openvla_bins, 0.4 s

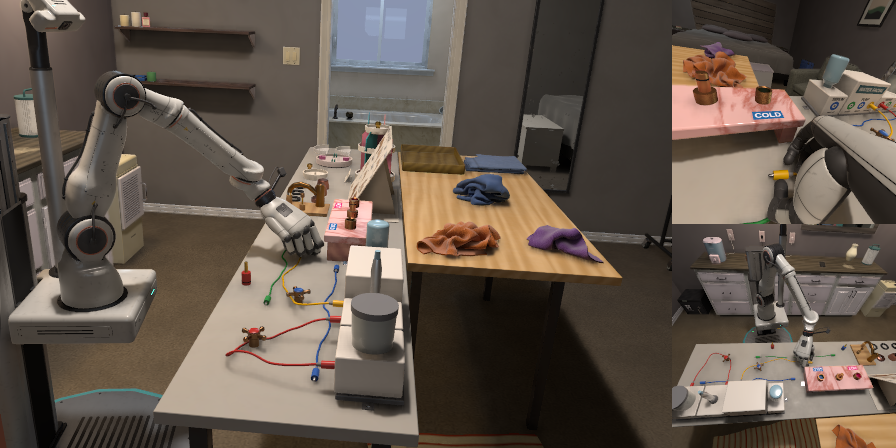R -91 85 1742, 20 79 58, 75 25 -61, 15, tips 24 41 155, 25 92 157, 9 61 105, -14 57 94, -31 55 84. Base. Camera 672, 4 -94 -34

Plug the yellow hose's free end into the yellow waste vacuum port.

128 131 129 128 128 128 19 128 133 128 128 124 128 128 128 128 128 128 128 128 128 128 128 128 128
